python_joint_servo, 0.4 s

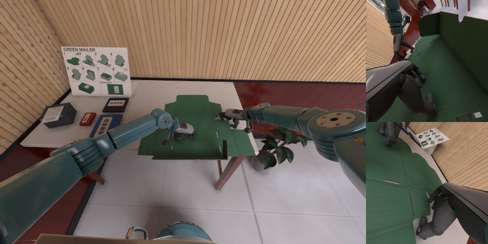R joints 83 23 -128 39 3 25 88, 656 -221 780, 17 6 -98, 66 73 16, 27, tips 14 18 107, 16 75 108, 6 43 74. L joints 57 16 -68 69 64 -48 -32, 539 11 777, 11 2 -99, -31 95 -1, 22, tips 15 -21 105, 17 -72 106, 6 -43 72. Torso joints 306. Base. Head 3 49. Camera 145 3 1359, 66 3 -75, 5 -100 0
right.servo_j([1.442, 0.405, -2.237, 0.686, 0.057, 0.432, 1.528])
right.gripper.move(0.027)
right.move_thumb(0.014, 0.018, 0.107)
right.move_index(0.016, 0.075, 0.108)
right.move_middle(0.006, 0.043, 0.074)
left.servo_j([0.992, 0.275, -1.182, 1.198, 1.125, -0.832, -0.564])
left.gripper.move(0.022)
left.move_thumb(0.015, -0.021, 0.105)
left.move_index(0.017, -0.072, 0.106)
left.move_middle(0.006, -0.043, 0.072)
torso.move(0.306)
base.move(0.000, 0.000, 0.000)
head.move(0.050, 0.851)

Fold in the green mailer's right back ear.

right.servo_j([1.464, 0.413, -2.243, 0.732, 0.056, 0.411, 1.541])
right.gripper.move(0.025)
right.move_thumb(0.019, 0.020, 0.107)
right.move_middle(0.006, 0.044, 0.074)
left.servo_j([0.977, 0.274, -1.186, 1.183, 1.130, -0.819, -0.581])
left.gripper.move(0.025)
left.move_thumb(0.016, -0.019, 0.106)
left.move_index(0.017, -0.074, 0.108)
left.move_middle(0.006, -0.044, 0.072)
head.move(0.049, 0.850)
